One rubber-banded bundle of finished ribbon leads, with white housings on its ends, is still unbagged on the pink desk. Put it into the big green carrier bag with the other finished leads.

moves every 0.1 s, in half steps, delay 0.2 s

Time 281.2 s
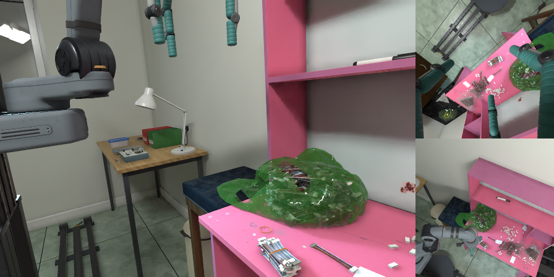C510 R495482359500600500450500587128e446407391

hold
R510518508503492495500
R524548518508482486500
R536570527510478478500
R540580531510478474500
R542586532507482472500
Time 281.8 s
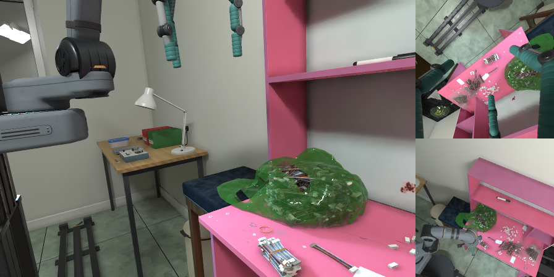C510 R500491362509599506441501580128e445407391

R543590533504486472488
R544592531497490476500
R542590528491494479476
R539592528484494484500
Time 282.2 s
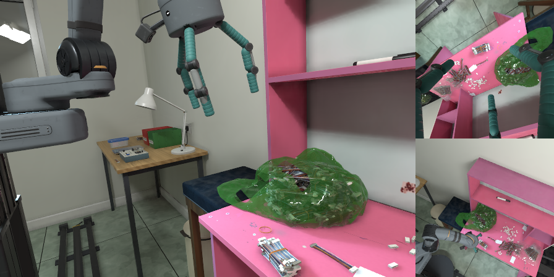C510 R509511369526596511432510573124e449408390

R537592527475492491479
R532588525470490497500
R528580520468488500489
R524570515466488504500
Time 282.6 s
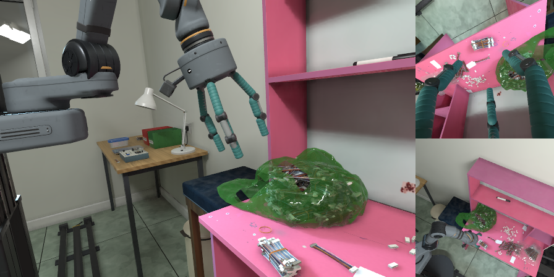C510 R517529374533594500430524567095e458412391

R520564513465486506490
R518556512466486508500
R517552511466484511496
R515548510467484509500
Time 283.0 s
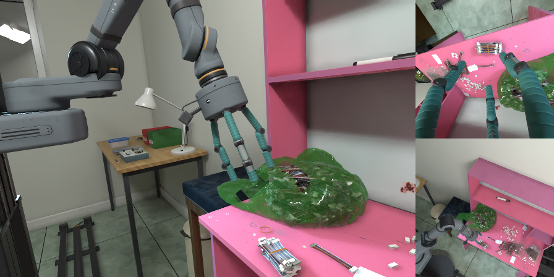C510 R522546378530593477422537550082e478424400

R516546509467486509500
R514544508466486511500
R511542509466484511500
R511540509467486509500
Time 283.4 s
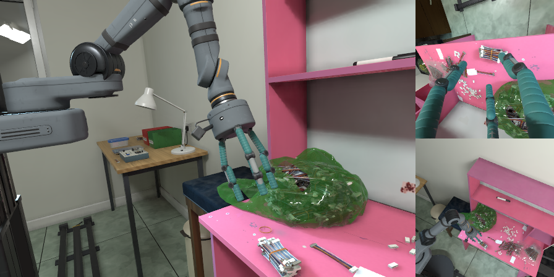C510 R525557379526587458414540531080e489436411

R512540507467486509500
R511540506466486511500
R509540505466486511500
R505528503476490507500
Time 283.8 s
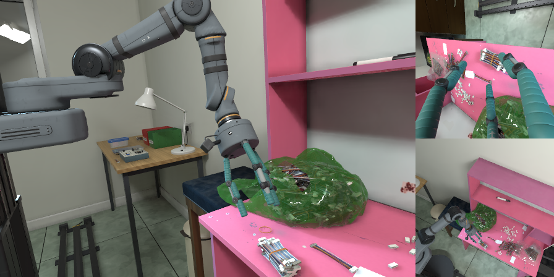C510 R527566380524577441408538512080e497452423

R503512504489496503500
hold
hold
R500504500
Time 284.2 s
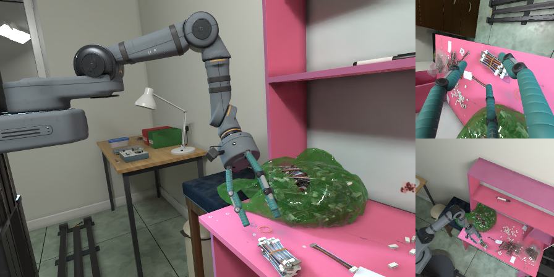C510 R528570381524571433407535504080e499460428

R503526495492498498500
R506548489487498495500
R507554492489498496500
R504550497493498496495
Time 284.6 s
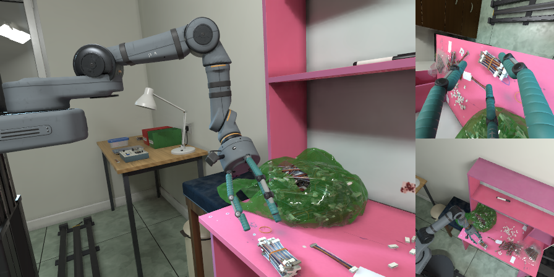C510 R528575380525567430407537502080e500468429

R502540501
R500530500
R500518500
hold
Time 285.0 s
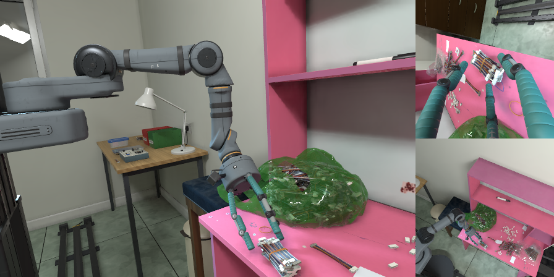C510 R529584379527564428408538500075e501479430

hold
R500500500500500500465
R500500500
hold
hold
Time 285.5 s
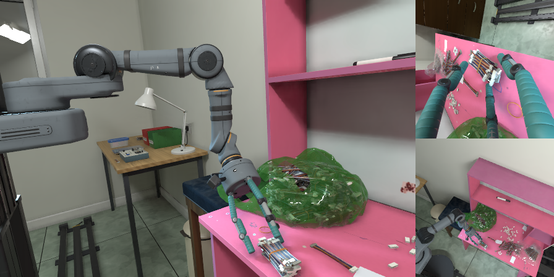C510 R529585379527564428408539500073e501479430

hold
hold
hold
hold
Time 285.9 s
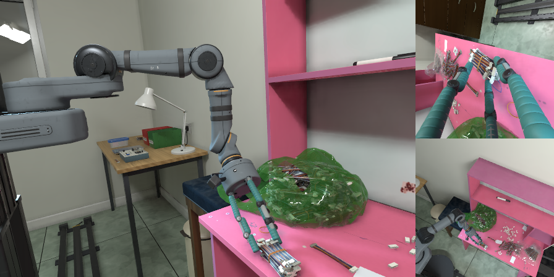C510 R529585379527564428408539500054e501479430

hold
hold
hold
hold
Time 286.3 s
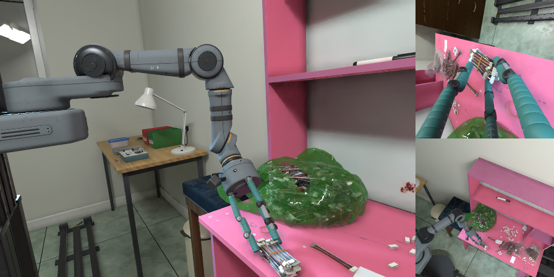C510 R529585379527564428408539500053e501479430

R499476502502498501500
R496456507504494502500
R491454520504484502500
R483462532504472502500
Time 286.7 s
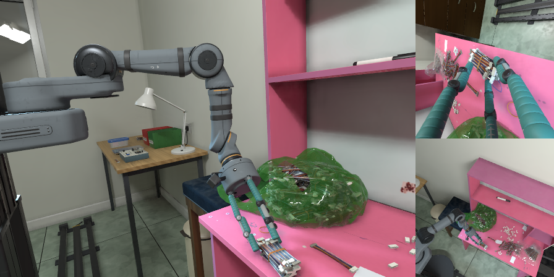C510 R529583379527565429408538499053e501477430

R481472538504466502500
R480482539503466504500
R480488539503466504500
R482488540503466504500
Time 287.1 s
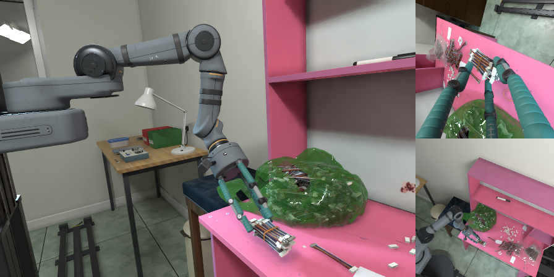C510 R525574387541568439409537480053e500465432

R483488539503466504500
R482488536503466504500
R482488536504464502500
R484488537504466502500
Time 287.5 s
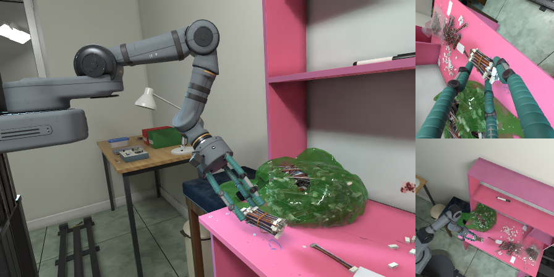C510 R521571395554570453417535457053e499463431

R484490532503470504500
R487492527502472505500e497498464
R487494527501472503500e481490439
R486494526502474501500e464488432
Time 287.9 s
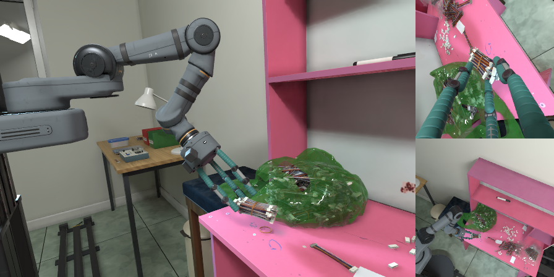C510 R517569403561573469429534439053e500463426

R484492525501474503500e460484437
R482494524503470504500e458480440
R481496526502466505500e455482441
R479496530500464504500e456482448
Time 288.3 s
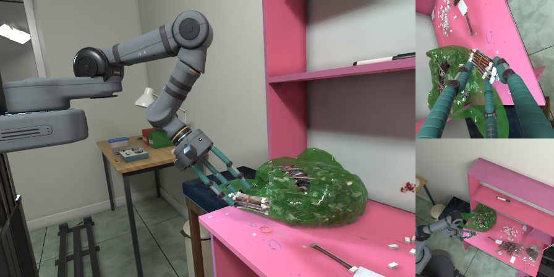C510 R514567409565574483442533425053e491460413

R480492532500464504500e462480456
R480496532502464505500e466480458
R481496531502464505500e471482461
R481496531500464504500e482484467
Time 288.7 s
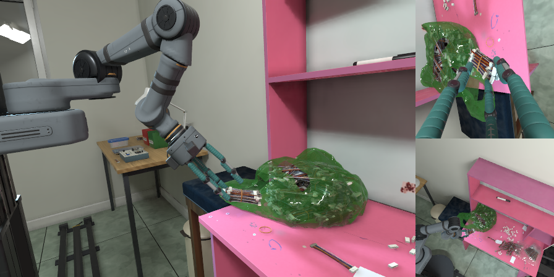C510 R509566416564576501463532413053e483456403

R483496532500464504500e484486475
R483496532500466504500e490484481
R483496532498466504500e492482489
R488498521498476504500e497488496
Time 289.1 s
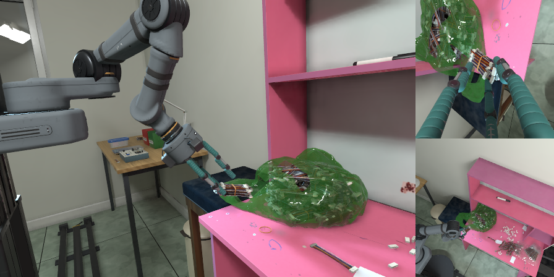C510 R505565424559579518487531406053e479452398

R496498507499490502500e498492499
hold
R500500500
hold
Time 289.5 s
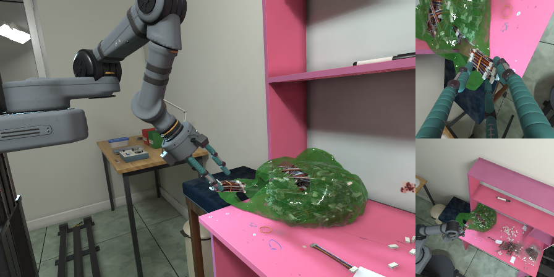C510 R503565427555580525500530405053e479450398

R515510510499502502500e500500532
R533520527498506504500e502498574
R543528538498508504500e505508587
R545530539499508502500
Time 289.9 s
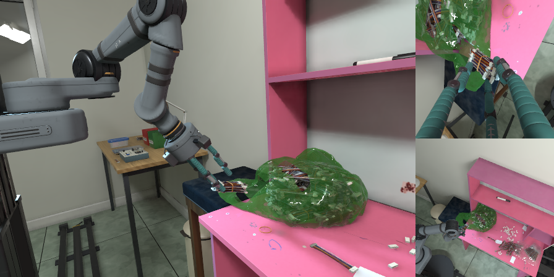C510 R507567430554581524498530405053e479450405

R543530533501506498500
R543528530501504494500
R541526529503502490500
R540524527506498485500
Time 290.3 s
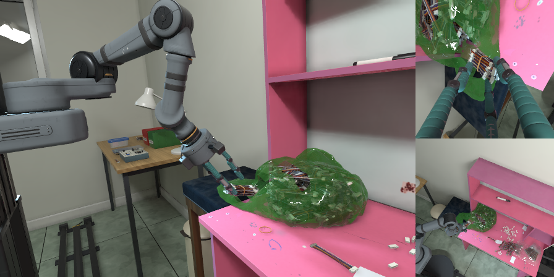C510 R517574438556580522494530405053e482456419

R540522522506498481500
R541518520507498479500
R538516519509498480500
R537516516509498480500
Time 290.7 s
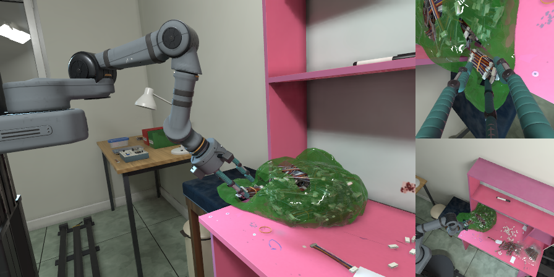C510 R526579444565571526500535406053e484468421

R531518510506498485500
R522520505503498490500
R513514501
hold
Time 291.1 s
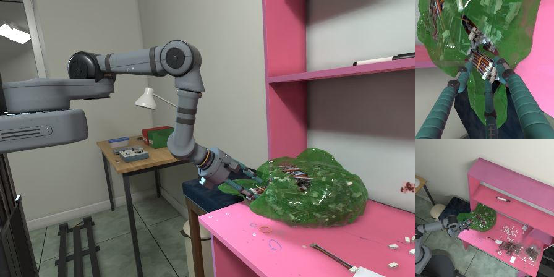C510 R533584447572562531506539408053e485479421

hold
hold
R503500499500502500514
R503500499501502498513
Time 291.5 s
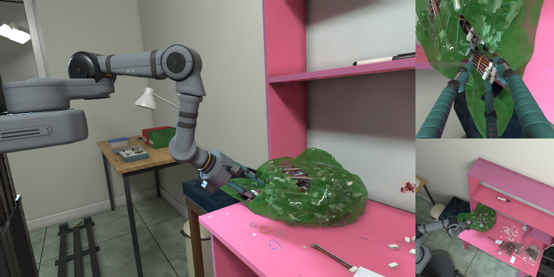C510 R533584446572562531506539408053e485480421

hold
R498500499500500500500
R496498498
R487488495
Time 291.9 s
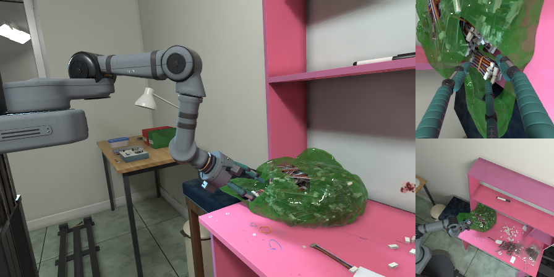C510 R533584446573562531505540408066e485480421

R474476490
R459464484
R448452478
R439440473
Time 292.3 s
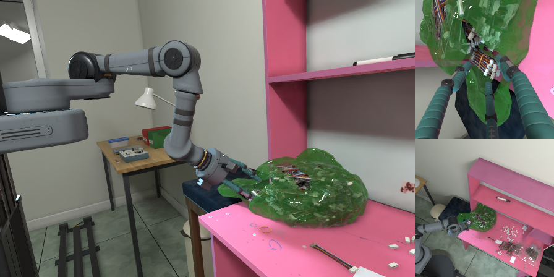C510 R528579444572562531505539408066e483476417

R433432472
R435428473
R440430476e437434454
R465456485
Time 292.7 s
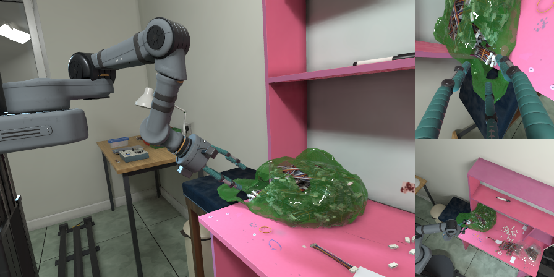C510 R513565438573562530505539408066e476463405

R486484497
hold
hold
hold
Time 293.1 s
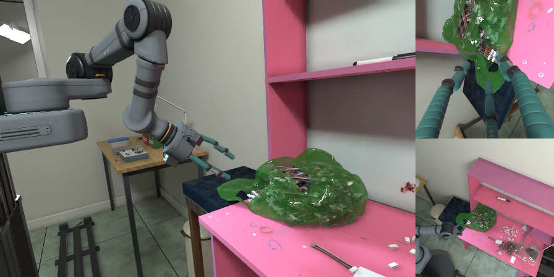C510 R509559436572562531505539408066e470457402

hold
hold
hold
R498500499
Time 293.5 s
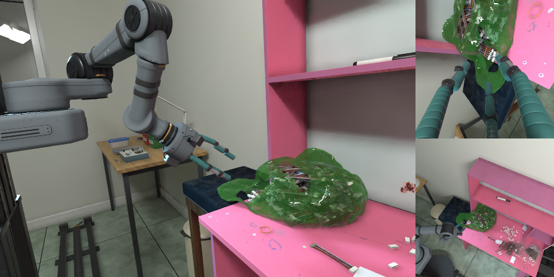C510 R509559436572562531505540408066e470457402

hold
hold
hold
hold
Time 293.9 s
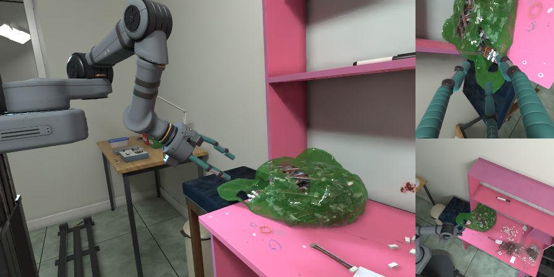C510 R509559436572562531505540408066e470457402

hold
hold
hold
hold
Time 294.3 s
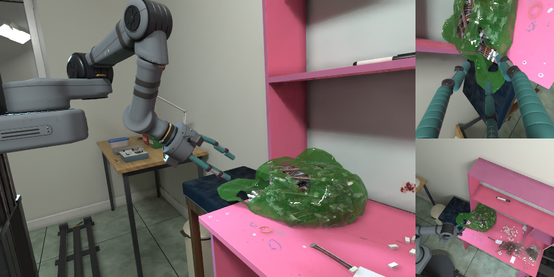C510 R509559436572562531505540408066e470457402

hold
hold
hold
hold
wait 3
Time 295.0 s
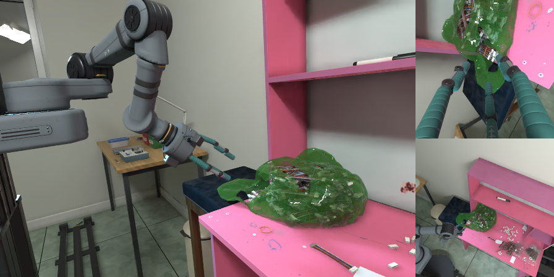C510 R509559436572562531505540408066e470457402

hold
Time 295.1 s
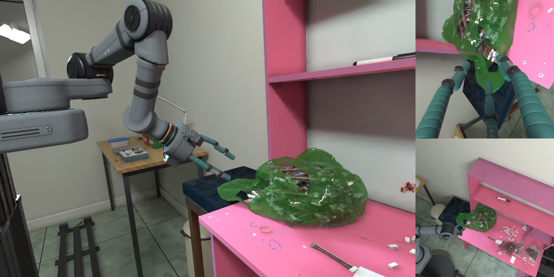C510 R509559436572562531505540408066e470457402

hold
hold
hold
hold
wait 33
done
